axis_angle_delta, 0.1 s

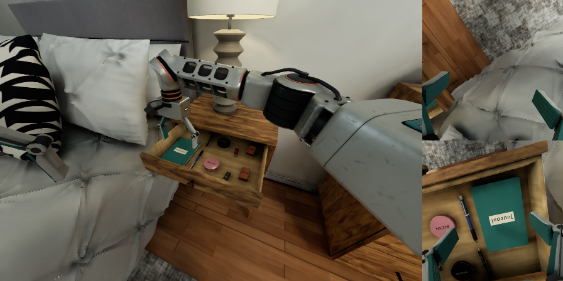R 822 -85 95, -1 0 -100, 74 68 -1, 128. L 582 207 269, 0 0 -100, 0 100 0, 144. Camera 364 -33 452, 72 -30 -62, -38 -92 0

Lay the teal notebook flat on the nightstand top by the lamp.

right position: 2.5 -0.3 -1.5; rotation: -0.33 -0.94 -0.12 0.7
left position: 0.0 0.0 0.0; rotation: -0.76 0.65 0.00 0.1
